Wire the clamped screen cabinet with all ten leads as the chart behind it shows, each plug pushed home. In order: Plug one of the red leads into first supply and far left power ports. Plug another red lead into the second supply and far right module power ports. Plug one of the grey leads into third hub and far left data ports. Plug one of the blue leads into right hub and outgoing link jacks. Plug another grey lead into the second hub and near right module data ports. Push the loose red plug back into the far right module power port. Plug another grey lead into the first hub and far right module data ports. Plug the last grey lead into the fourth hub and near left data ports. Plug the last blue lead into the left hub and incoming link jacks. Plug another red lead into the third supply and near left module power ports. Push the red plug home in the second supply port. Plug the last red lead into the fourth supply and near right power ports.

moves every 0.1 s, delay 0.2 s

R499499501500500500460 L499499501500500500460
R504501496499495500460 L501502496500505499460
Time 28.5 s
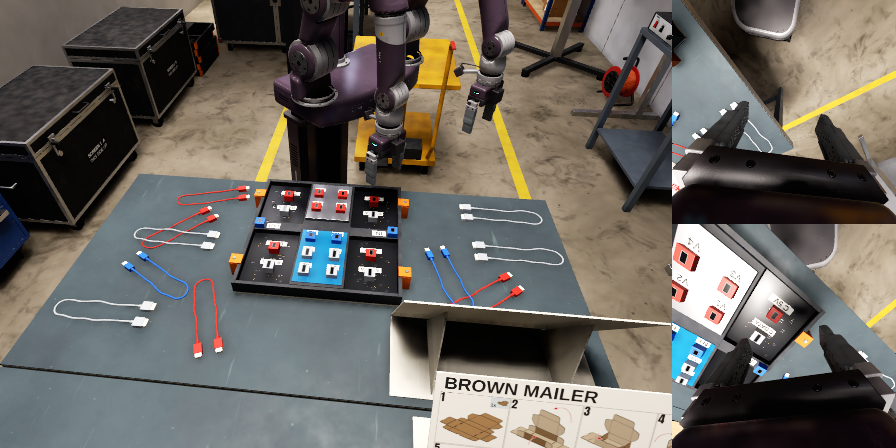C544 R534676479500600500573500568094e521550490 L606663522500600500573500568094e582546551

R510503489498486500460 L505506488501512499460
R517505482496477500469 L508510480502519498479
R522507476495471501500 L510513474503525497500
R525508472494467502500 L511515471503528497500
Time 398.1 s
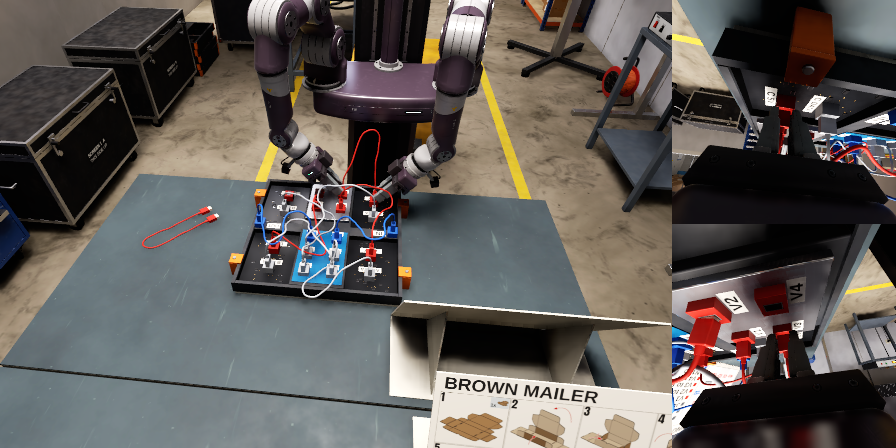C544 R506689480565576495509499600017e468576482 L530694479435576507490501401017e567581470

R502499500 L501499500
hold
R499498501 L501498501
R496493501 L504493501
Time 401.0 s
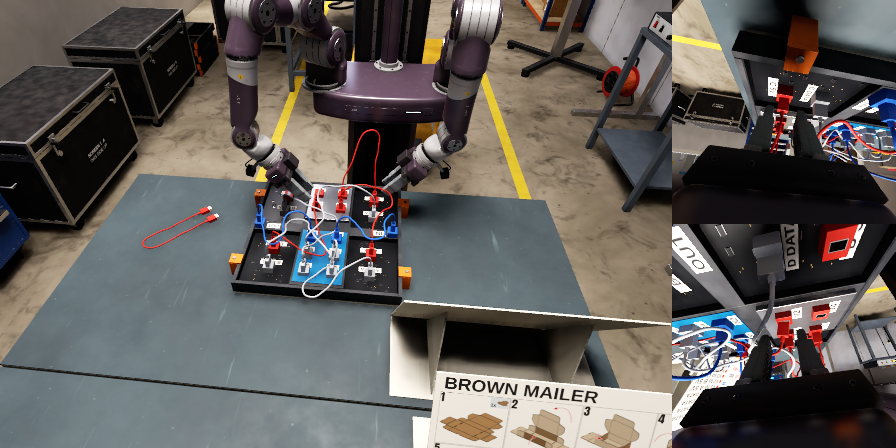C544 R484682466564577495509499600036e457570485 L536686478436576508489501401030e574572472

R504507502500501500500
R505508502
R506508502
R506508501
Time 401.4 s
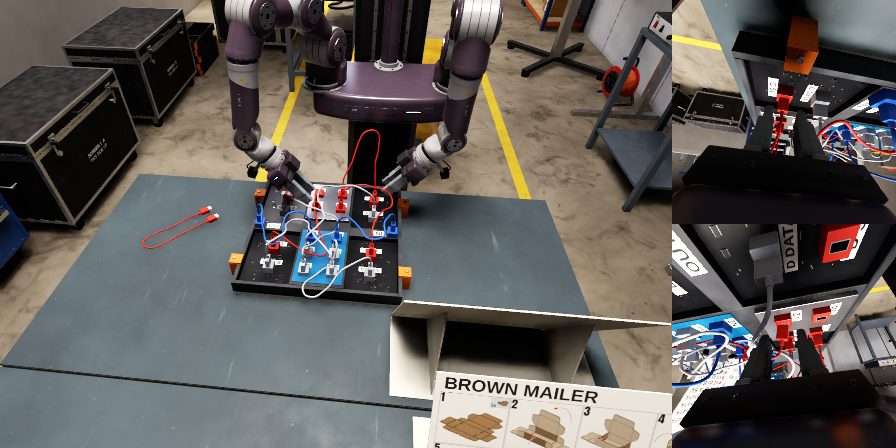C544 R485684467564576495509499600036e457573484 L536686478436576508489501401030e574572472

R505507501
R504505501
R503504501
hold
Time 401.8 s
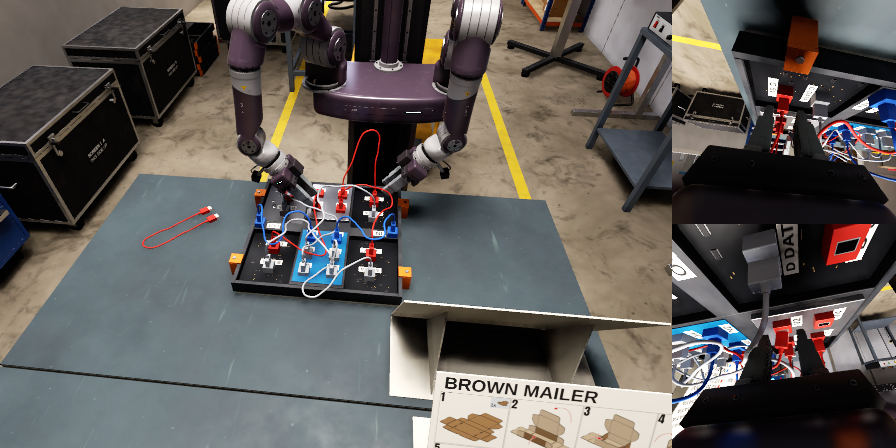C544 R487688467564576495509499600036e457575482 L536686478436576508489501401030e574572472

R501500500
R501499500
R501499501500500499464
R501499501
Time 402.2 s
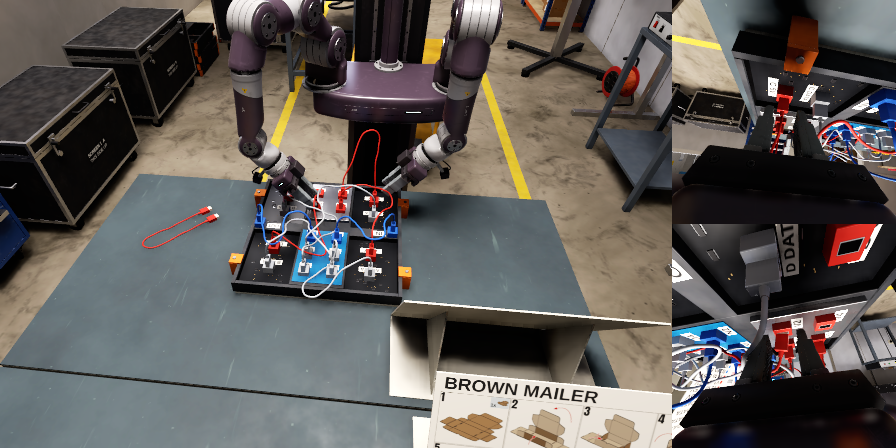C544 R488688467564577495510499600036e457576482 L536686478436576508489501401030e574572472

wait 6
R501500501
R501501501
R501503501
R501504501
R501505501500500501500
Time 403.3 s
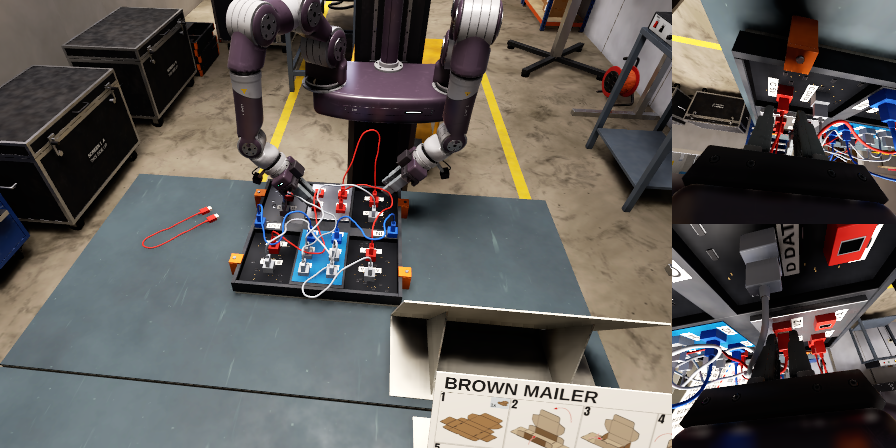C544 R488688467565576495510499600017e457577482 L536686478436576508489501401030e574572472

R501506501
R501506501
hold
hold
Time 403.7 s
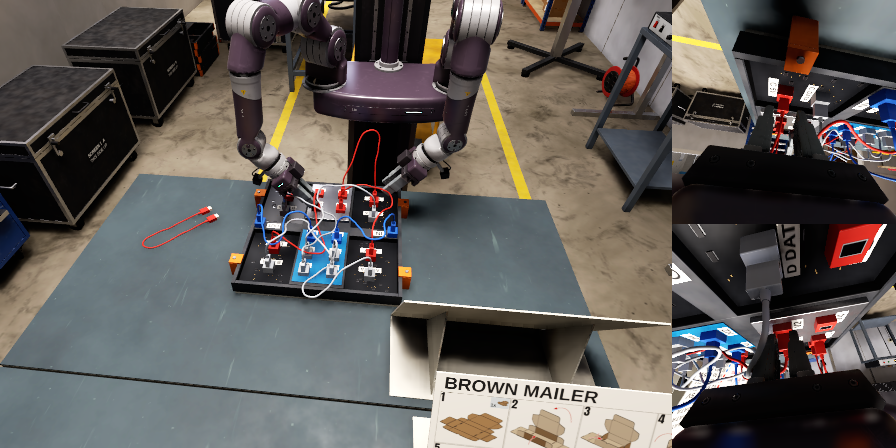C544 R487689467566575494509499600017e456578481 L536686478436576508489501401030e574572472

R501503501500500501500
R501500501500500500513
R501499501
hold
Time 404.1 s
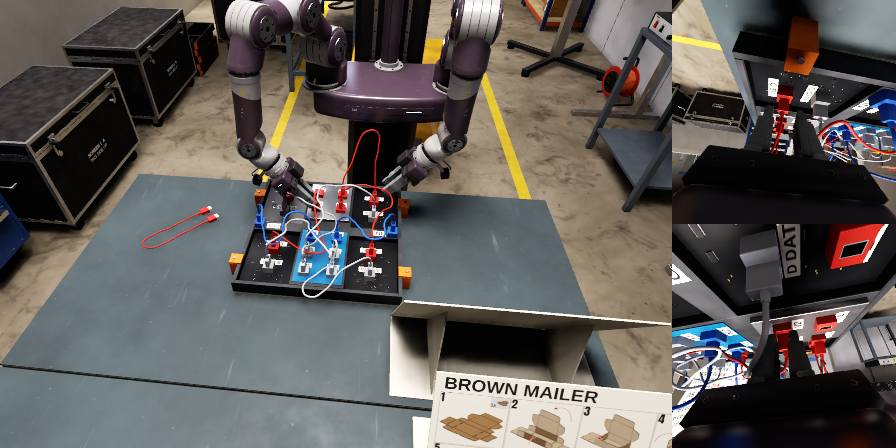C544 R487689467566575494509500600021e456578482 L536686478436576508489501401030e574572472

hold
R500497502
R496493502
R492487501
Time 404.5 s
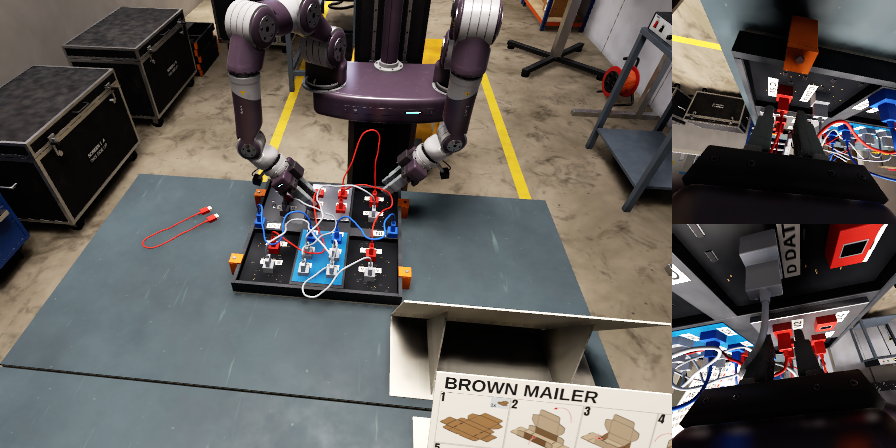C544 R487689467566575494510499600030e456577482 L536686478436576508489501401030e574572472

R489481501
R487479502500501500505 L503498500500499499505
R490483501499501501500 L514493497498498495500
R494488499498502502500 L527487494496497490500
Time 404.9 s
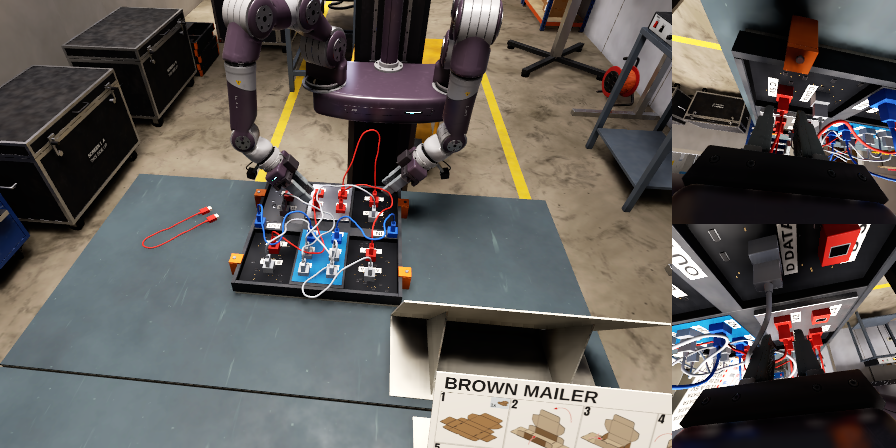C544 R483682467566575494510500599030e455571486 L536686478436577508490501401032e574572472

R494488497496503503500 L540482490494496485500
R492485496495504504500 L548478487492495482500
R488479494493506505500 L545474478489495479500
R485474494492508507500 L536472467487496478500
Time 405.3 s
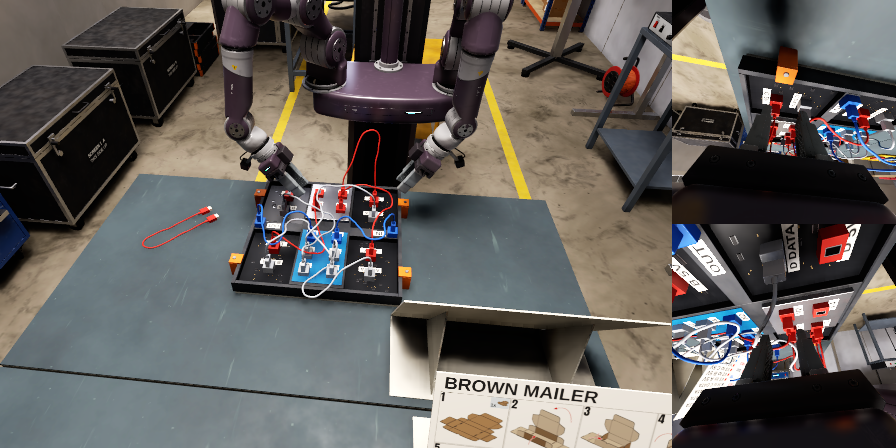C544 R479676465562577487514505599035e455565490 L551679473452588497495494400035e581559481

R482471495492510508500 L521470458486496480500
R482471496492511509500 L508468452485497483500
R482472498493513510500 L498466451485496486500
R482472499494515510500 L492464453486494489500
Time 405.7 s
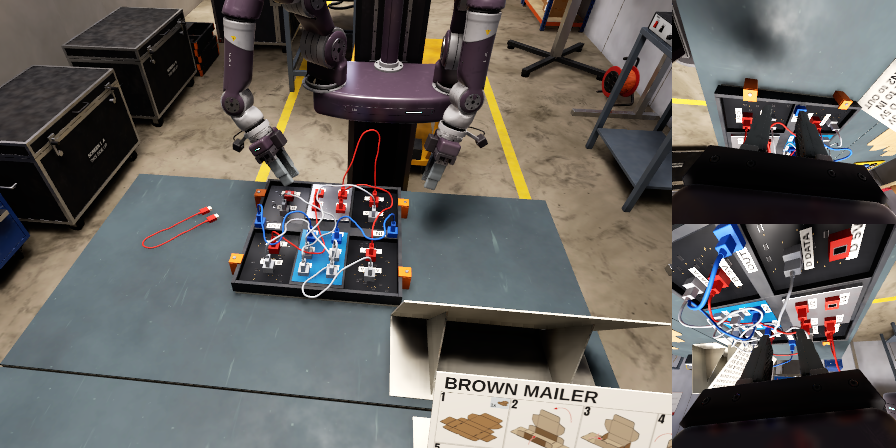C544 R472665463550581469527519594035e460553501 L561667456478595477495475403035e579546493

R481472500495516510500 L489461457487493492500
R480473501495517510500 L487459461487492494500
R481476502495516509500 L488462468489493496500
R484481502497513507500 L490469478492494498500
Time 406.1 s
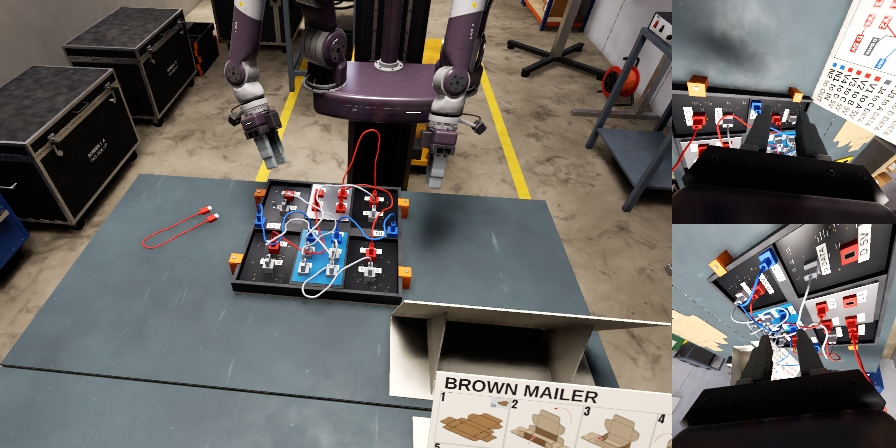C544 R463653462528584453544532584035e469543513 L557652437494591458500458409035e574542499

R491489501499507504500 L494482488
L498494496498499500500
hold
hold
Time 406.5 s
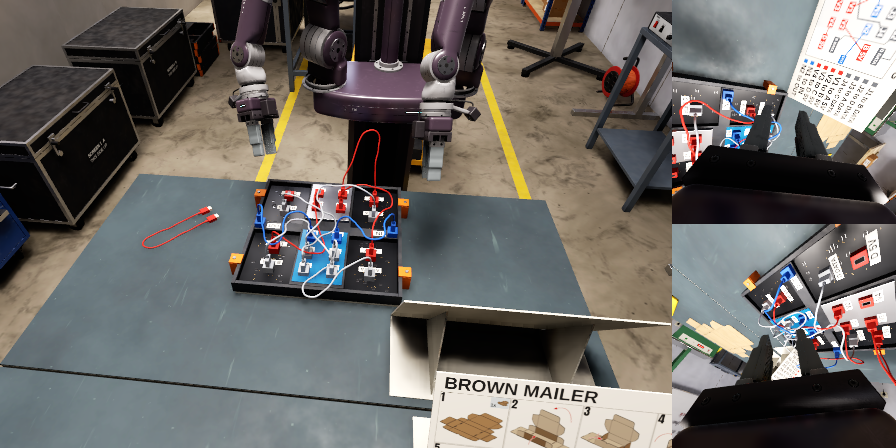C544 R459648462516584448552538577035e473540518 L554644431498587451504451413035e573540501

hold
L501499501 B503496498
B508488495
R499500500 B513480491
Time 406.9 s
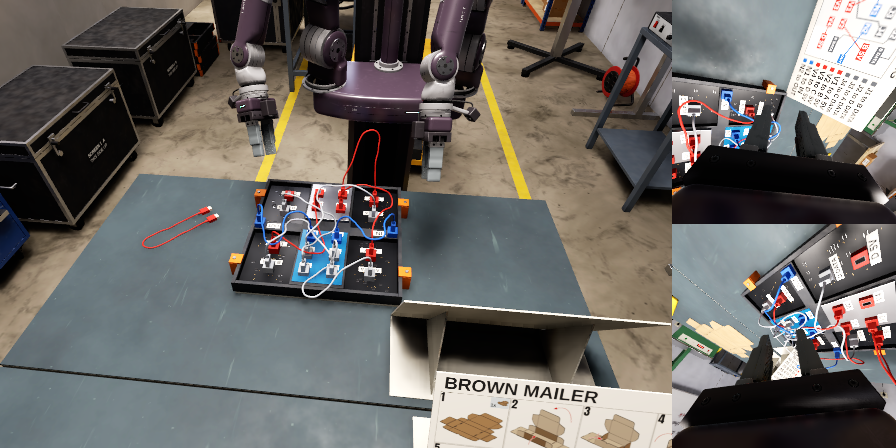C544 R458648462516584448552538577035e472540518 L553643431498587451504451413035e573540501

B518472487
B523464484
B527457481
B530452478
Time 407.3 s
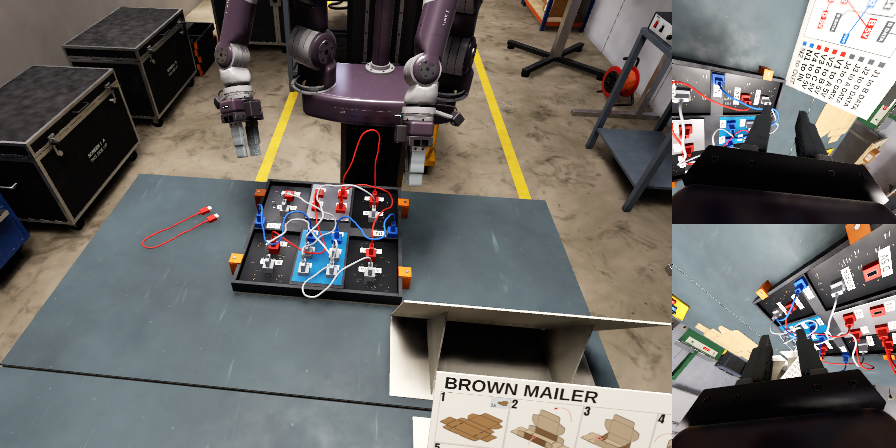C544 R443648459514584447554538575035e459540514 L537644424496587451501451413035e559540494

B533448476
B535444475
B536442474
B537441473
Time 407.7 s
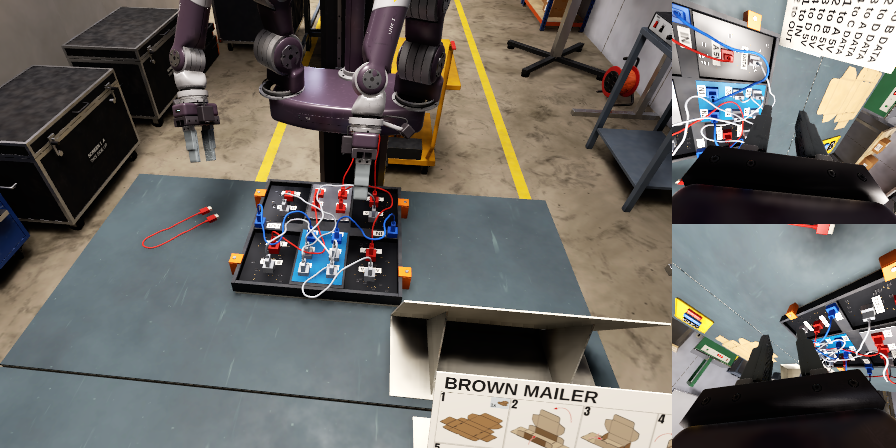C544 R414648454510584447559538571035e434540508 L505644412493587451495451413035e532540481

B536442474
B535444475
B533447476
B531451478
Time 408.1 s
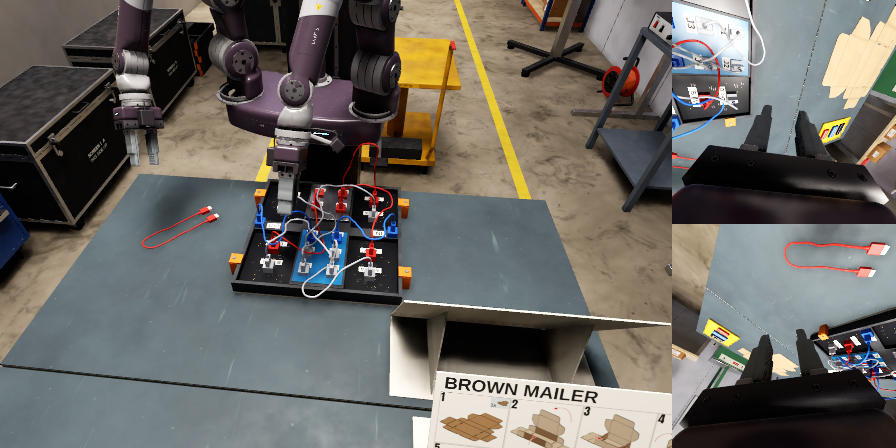C544 R380649451507584446565538566035e405540503 L468644402489587452488451414035e500540468

B528457480
B524463483
B519471487
B514478490
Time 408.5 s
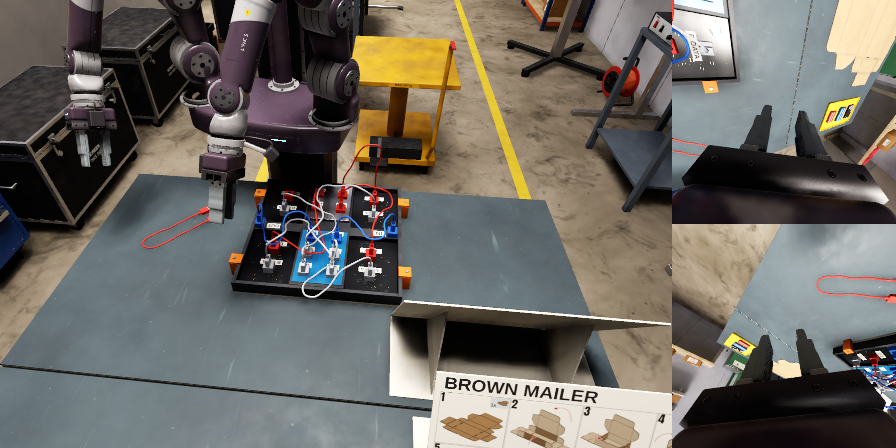C544 R354649450503584446569537562035e383540501 L439644396486587453483451414035e476540460

B508487494
hold
hold
hold
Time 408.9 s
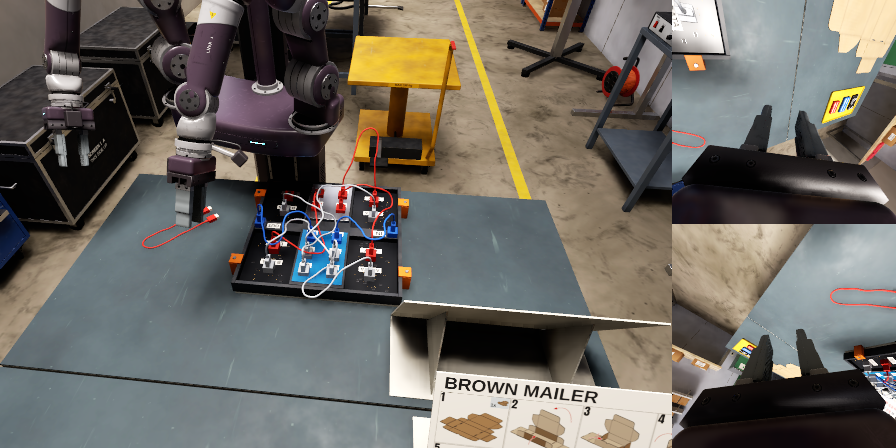C544 R346649450502584446570538561035e375539501 L429644395486587453481451415035e467540458

hold
hold
hold
hold
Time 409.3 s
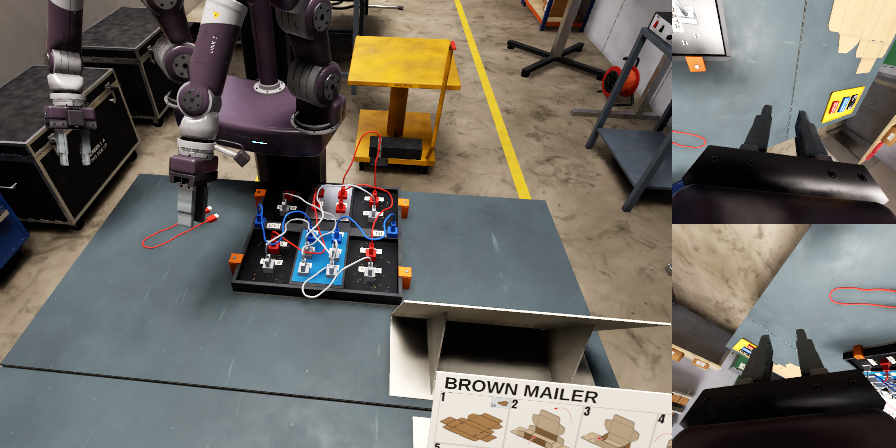C544 R347648450502584446570538561035e375540500 L430644395485587453481451415035e467540458

hold
hold
hold
hold
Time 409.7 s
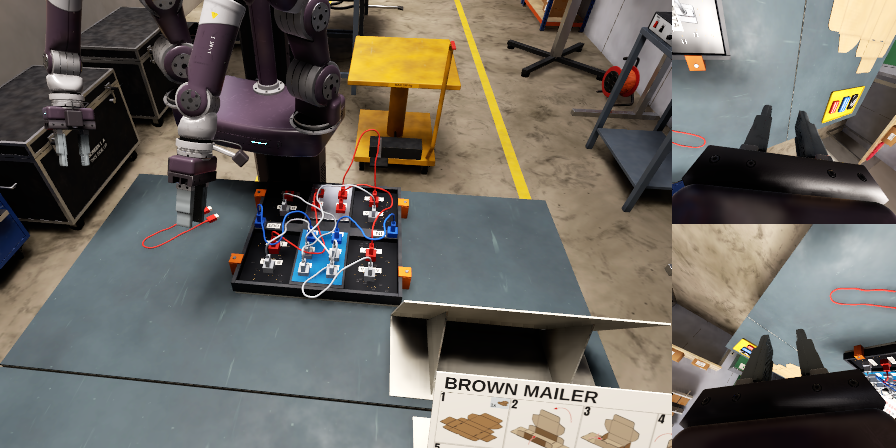C544 R346648450502584446570538561035e375540500 L430644395485587453481451415035e467540458

hold
hold
R501501501500501500500 L501500501
R501512500503507499500 L500504505502498499500
R501525499507514497500 L499510510504495498500
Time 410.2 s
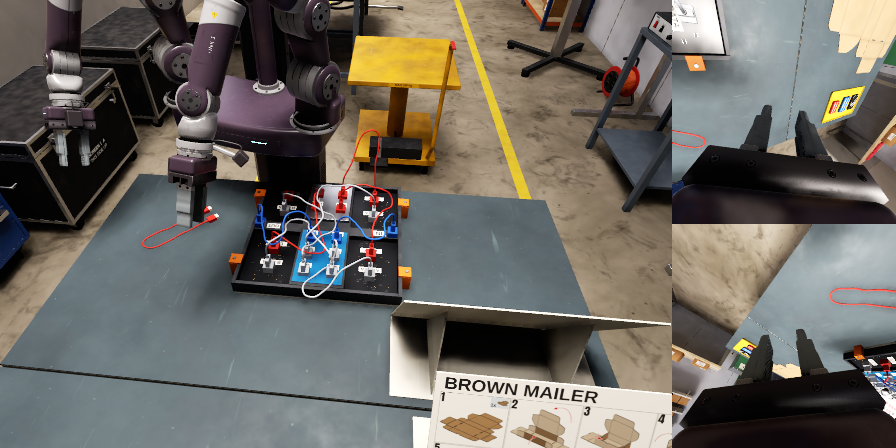C544 R346649450502584446570538560035e375540500 L430644395485587453481451415035e467540458

R503539503512521496500 L498516515506493496500
R505546508516526496500 L498519518507491495500
R509547514519528496500 L500521521507490495500
R513544518521527496500 L501520522507490494500
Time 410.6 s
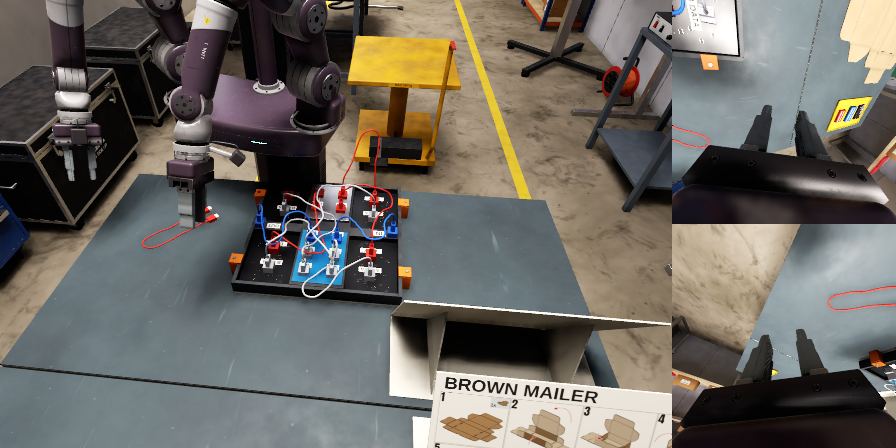C544 R347664451493592461587525543035e372547492 L429650401495591459487459410035e462542456

R517539521522527497500 L502519523508490494500
R519534521522527498500 L502519523508490494500
R522530522522526498500 L503518523508490493500
R525527522522526498500 L504517524508490493500
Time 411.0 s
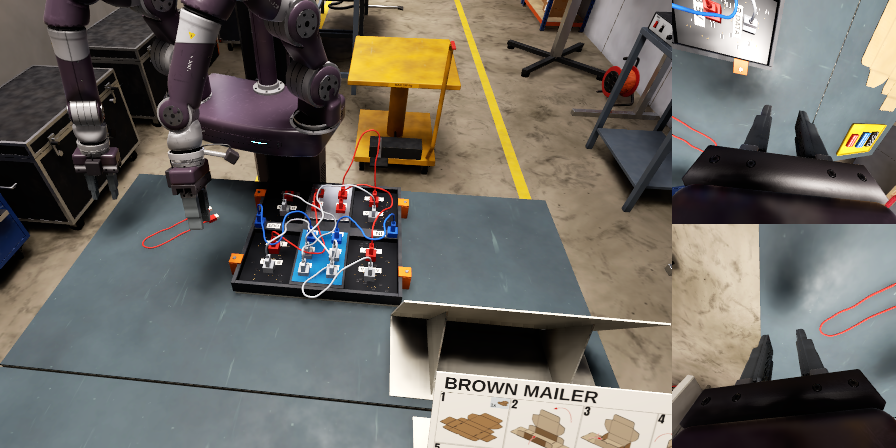C544 R353682459489599496599512511035e371557477 L429659410509595469498469405035e454546455

R528523521522526497500 L503516524508491493500
R532520520521526495500 L503515524508491494500
R538518518520526493500 L504514524507491494500
R542516515518525490500 L503513523507491494500
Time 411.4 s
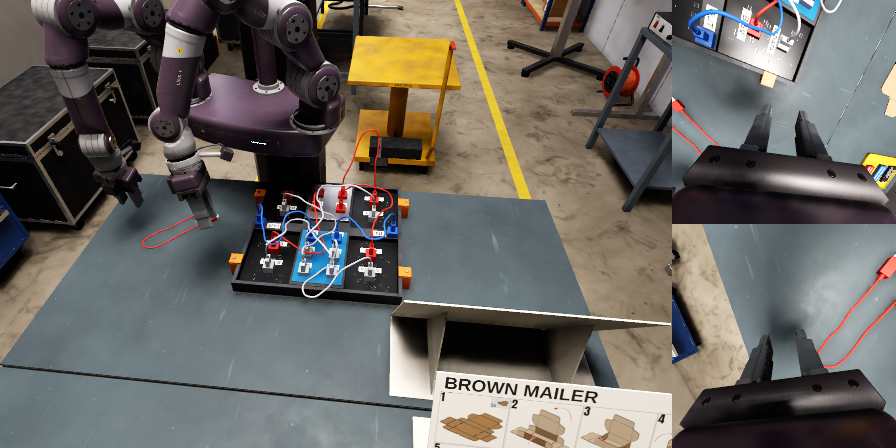C544 R364692468498595531596510475035e371569460 L430666420522596482510480403035e447551453

R547513511517526487500 L503512523507492494500
R550511506515527485500 L503511522507493494500
R552510501513527483500 L503510521507493494500
R550508498511526482500 L503510520506493495500
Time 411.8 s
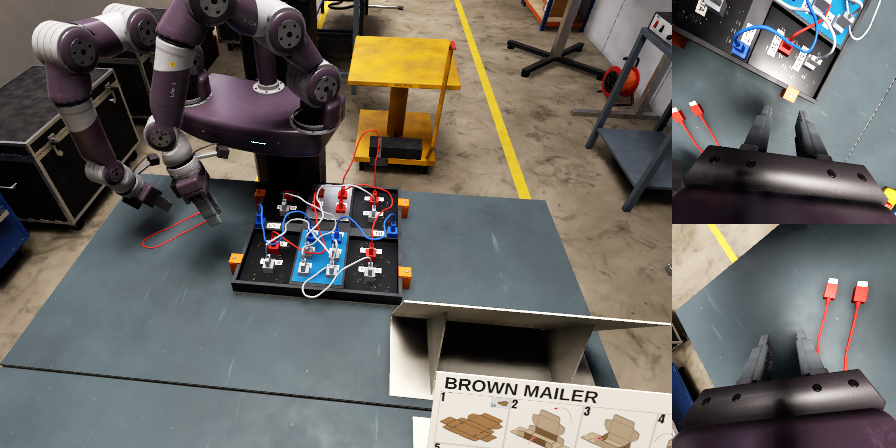C544 R383699473529581551582507443035e370582451 L431671430533594495520488403035e441556453

R539505496507520484500 L502507516505494496500
R526503497504514489500 L501504511503496497500
R513501498501508494500 L501501506
hold
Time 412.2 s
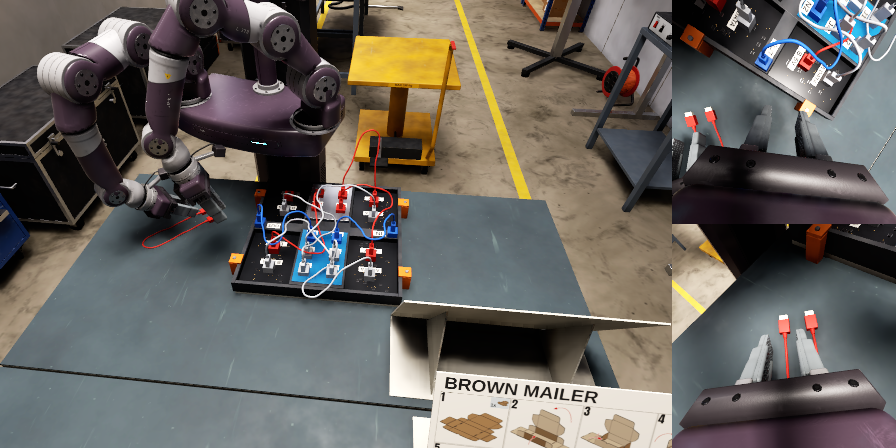C544 R400701472558566548562502422035e368594448 L432675436539592504528493404035e437560452

hold
R500499501
R501499501500500500500 L501500500
hold
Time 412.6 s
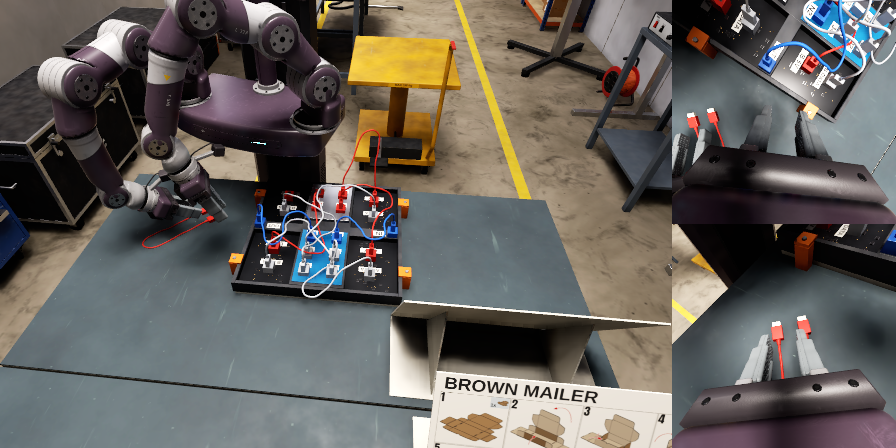C544 R401701472561564546560500420035e367595448 L432675437540592504528493404035e437560452

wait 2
R501500502
R502500504
R503500505
R504501505
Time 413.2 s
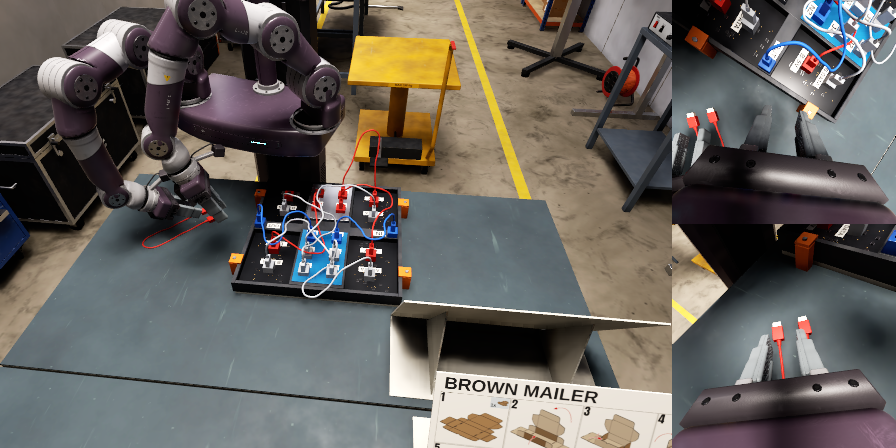C544 R401702472561564546560500420035e367595448 L432675437540592504528493404035e437560452

R504501506
R504501506
R503500505
R503500506
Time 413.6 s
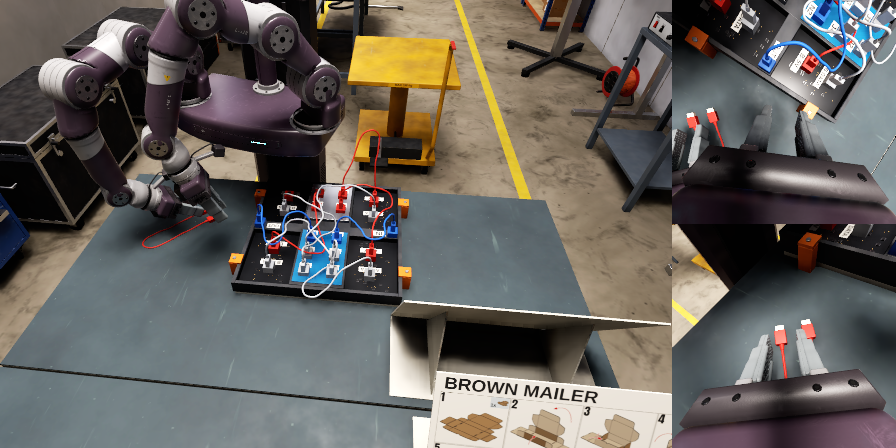C544 R403702474561564546560500420035e368596448 L432675437539592504528493404035e437560452

R504501506
R504501505
R504501505
R503501505
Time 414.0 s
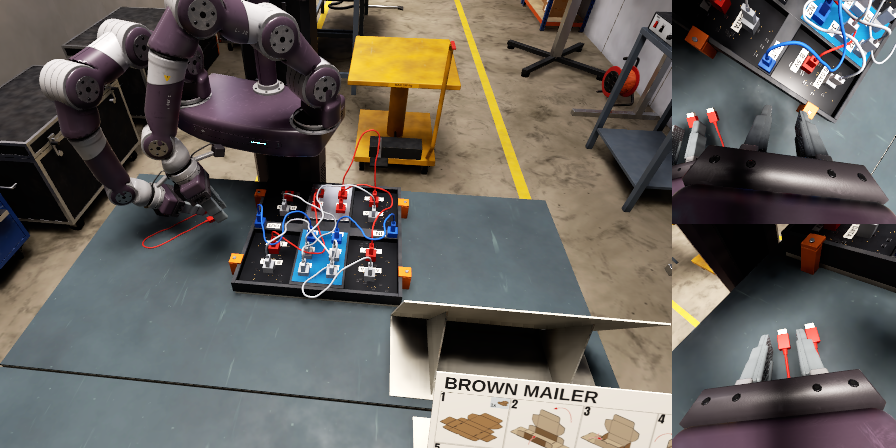C544 R404703477561564546560500420035e368596449 L432675437540592504528493404035e437560452

R502502504
R502504502
R501505501
R501505500
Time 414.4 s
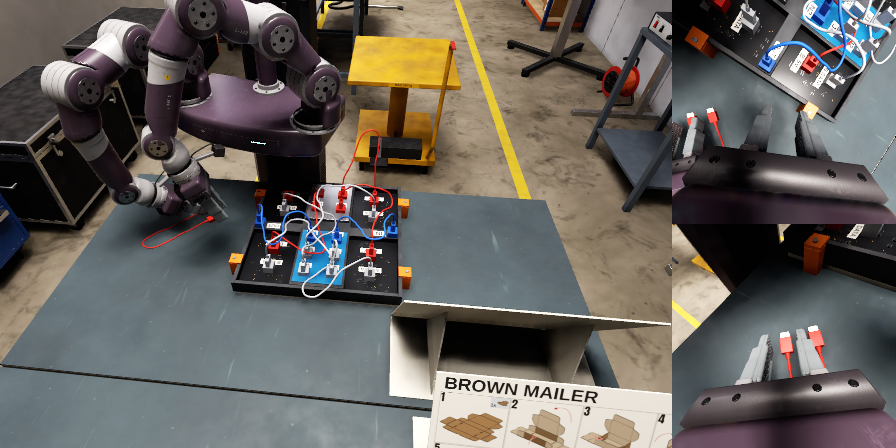C544 R405704478561564546560500420035e368598448 L432675437539592504528493404035e437560452

R501504500
R501503501
R501503501
R501504500
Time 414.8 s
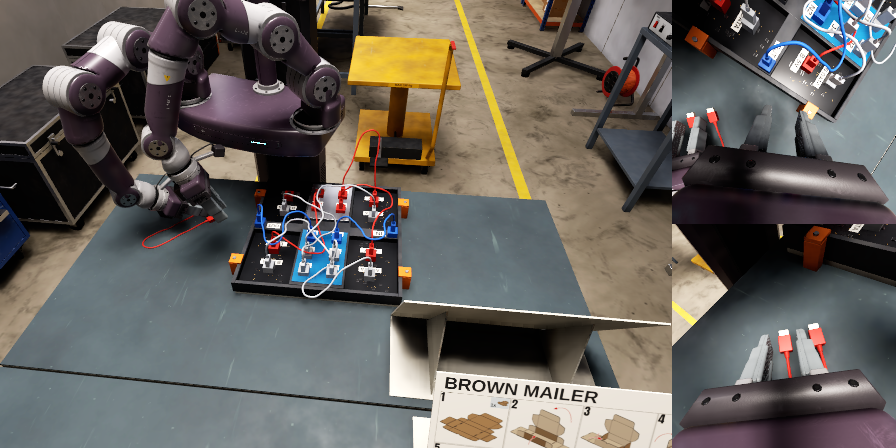C544 R405706478561564546560500420035e368600448 L432675436539592504528493404035e437560452

R501499501
R501499500
hold
hold
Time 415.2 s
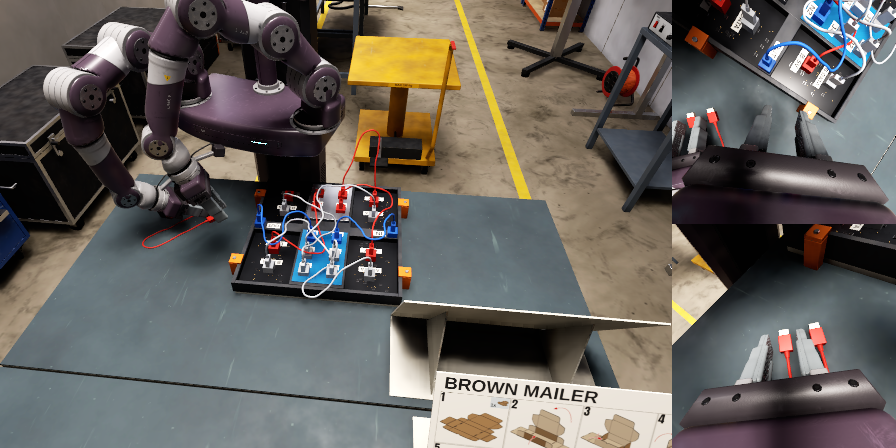C544 R405706478561564546560500420035e368600448 L432675437539592504528493404035e437560452

hold
hold
R501499501500500500465
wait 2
R500500500
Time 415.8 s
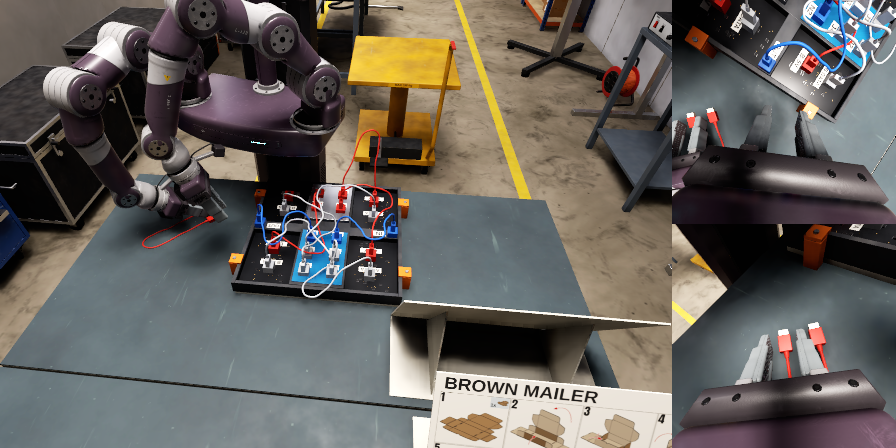C544 R405706478561564546560500420017e368600448 L432675437539592504528493404035e437560452

hold
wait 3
R501493500
R499487502 L500501502500500500509
R491489509 L494509508501500500500
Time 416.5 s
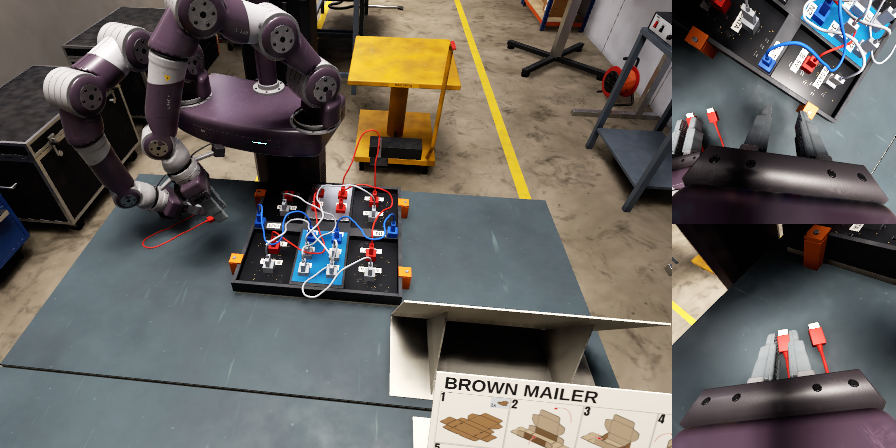C544 R405706478561564546560500420017e368599448 L432675437539592504528493404035e437560452

R481494517501500500500 L487519516502499500500
R470497524502500499500 L479528524503499500500
R463498529 L474534530504499500500
R462498532501500501500 L472536533503499501500
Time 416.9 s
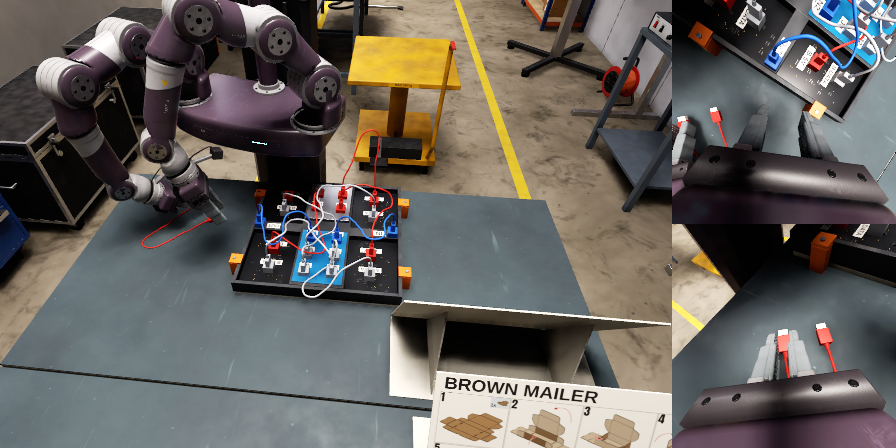C544 R399702482562564546560500420017e358596454 L428681441540591507529495404044e431567453

R464498533 L474535535502498502500
R470497533500499502500 L479531541502499501500
R477496531 L484525544502500501500
R486496524 L490517538502500501500
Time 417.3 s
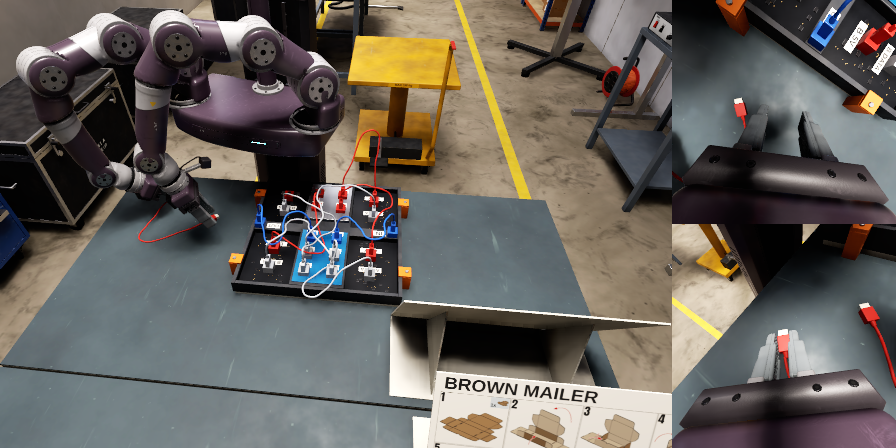C544 R383702495563564545558499419017e342595469 L416696455540591511530498405044e420581461

R494497516 L496510527502500500500
R499498508 L500504514
R500499503 L501501505
hold
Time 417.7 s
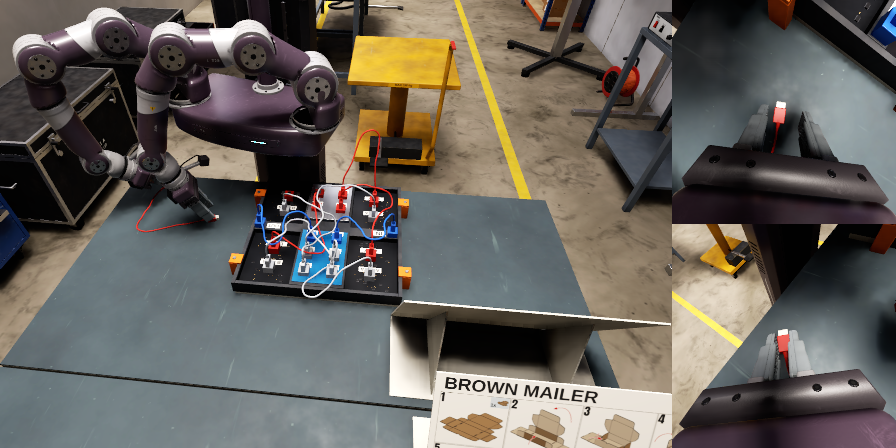C544 R377701504562565545559500419017e338594475 L412703469541590512529499404044e416586468

R501499501
hold
hold
hold
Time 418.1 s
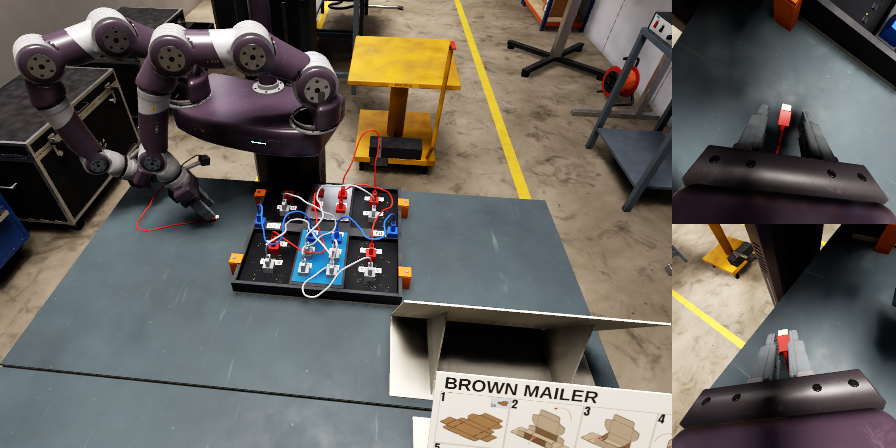C544 R377701504562564545559500420017e338594475 L412703469541591513530500405044e416586468

hold
L503501500
L505502500500502500500
L506503500
L505503501500502501500
L504504501
